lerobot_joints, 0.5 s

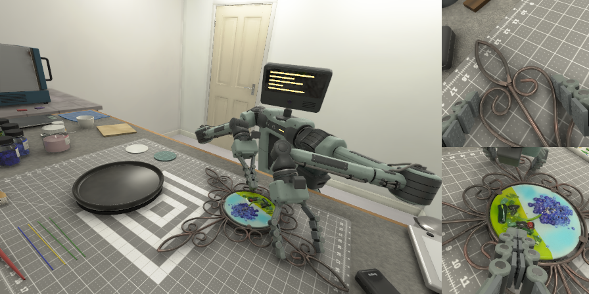R joints 71 2 -66 107 -119 64 18, 421 296 48, 14 82 -56, 99 -17 0, 0. L joints 135 84 -127 124 -124 113 108, 433 533 21, 13 69 -71, 98 -18 0, 90. Torso joints 279. Camera 777 756 403, -41 -83 -39, -91 40 11
{"right_j1.pos": 71.5, "right_j2.pos": 1.7, "right_j3.pos": -65.7, "right_j4.pos": 107.3, "right_j5.pos": -119.0, "right_j6.pos": 63.8, "right_j7.pos": 18.1, "right_grip.pos": 0, "left_j1.pos": 135.2, "left_j2.pos": 83.6, "left_j3.pos": -127.0, "left_j4.pos": 123.9, "left_j5.pos": -124.1, "left_j6.pos": 112.6, "left_j7.pos": 108.1, "left_grip.pos": 77, "t1.pos": 278.5}

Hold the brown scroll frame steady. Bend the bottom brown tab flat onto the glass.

{"right_j1.pos": 70.2, "right_j2.pos": 2.3, "right_j3.pos": -66.7, "right_j4.pos": 107.9, "right_j5.pos": -120.1, "right_j6.pos": 62.9, "right_j7.pos": 18.0, "right_grip.pos": 0, "left_j1.pos": 135.1, "left_j2.pos": 83.5, "left_j3.pos": -127.1, "left_j4.pos": 123.9, "left_j5.pos": -124.2, "left_j6.pos": 112.6, "left_j7.pos": 108.1, "left_grip.pos": 69, "t1.pos": 279.0}
